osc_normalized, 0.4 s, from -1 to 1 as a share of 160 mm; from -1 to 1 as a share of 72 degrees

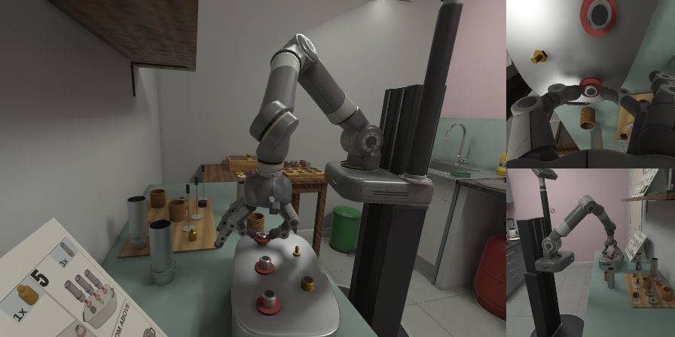R 425 362 113, 4 -13 -99, 100 8 3, 31, tips 0 -28 158, 30 106 170, 0 26 160, -30 107 170. Base. Camera 446 896 419, 2 -97 -24, -100 -3 4

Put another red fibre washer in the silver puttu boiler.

[0.002, 0.001, -0.062, 0.000, 0.000, 0.000, 0.79, 0.000, 0.000, 0.000, 0.000, 0.000, 0.000, 0.000, 0.000, 0.000, 0.000, 0.000, 0.000, 0.000, 0.000, 0.000]
